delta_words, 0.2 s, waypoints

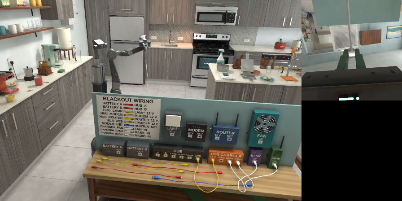R -37 393 2175, 15 17 -97, 99 0 15, 16. Base. Camera 983, 1 40 92, 100 -2 0

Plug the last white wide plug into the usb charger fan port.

R left 4 tipaway 0 close 16 B448428593
